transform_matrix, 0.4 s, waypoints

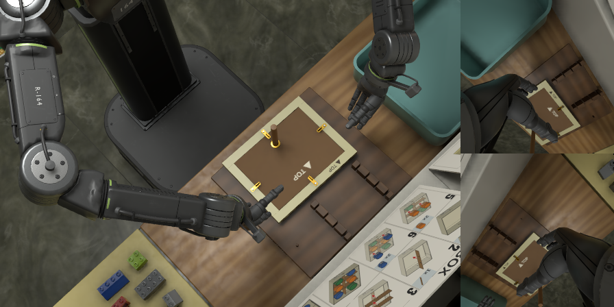R 560 -106 152, 5 90 -44, -3 -44 -90, 81, tips 13 -11 103, 17 86 105, 3 89 105, -11 90 102, -24 87 86. L 559 138 141, 6 -88 -46, 7 -46 89, 81, tips 13 10 103, 17 -86 105, 4 -90 105, -11 -90 103, -24 -88 86. Base. Camera 860 -317 1457, -31 16 -94, 68 73 -10
right matrix: 0.999 -0.027 0.045 0.560 -0.053 -0.437 0.898 -0.106 -0.004 -0.899 -0.438 0.152; gripper: 0.081; thumb: 0.013 -0.011 0.103; index: 0.017 0.086 0.105; middle: 0.003 0.089 0.105; ring: -0.011 0.090 0.102; little: -0.024 0.087 0.086
left matrix: 0.996 0.069 0.058 0.559 0.083 -0.459 -0.885 0.138 -0.034 0.886 -0.462 0.141; gripper: 0.081; thumb: 0.013 0.010 0.103; index: 0.017 -0.086 0.105; middle: 0.004 -0.090 0.105; ring: -0.011 -0.090 0.103; little: -0.024 -0.088 0.086
base: 0.000 0.000 0.000

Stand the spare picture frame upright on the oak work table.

right matrix: 0.996 -0.040 0.081 0.551 -0.090 -0.433 0.897 -0.099 -0.001 -0.900 -0.435 0.067; thumb: 0.012 -0.011 0.103; index: 0.018 0.089 0.104; middle: 0.003 0.090 0.105; little: -0.024 0.089 0.086
left matrix: 0.999 0.027 0.047 0.557 0.054 -0.435 -0.899 0.127 -0.004 0.900 -0.435 0.067; thumb: 0.012 0.010 0.103; index: 0.017 -0.089 0.104
